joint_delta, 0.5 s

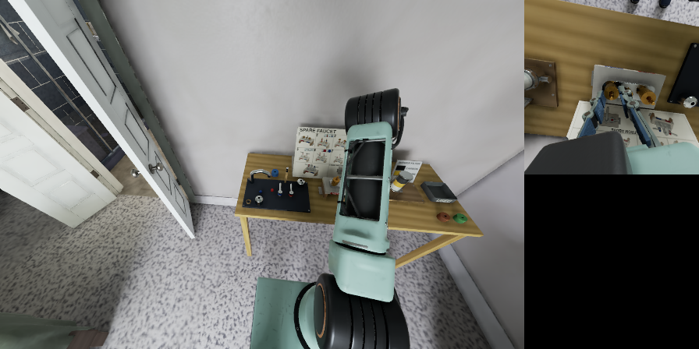R joints 5 57 -32 75 32 57 113, 584 -243 104, 0 0 -100, -41 91 0, 31. Torso joints 299. Base. Camera -2 143 739, 66 7 -75, 10 -99 0

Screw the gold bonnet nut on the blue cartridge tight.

R499504497496499505511516 B500500500
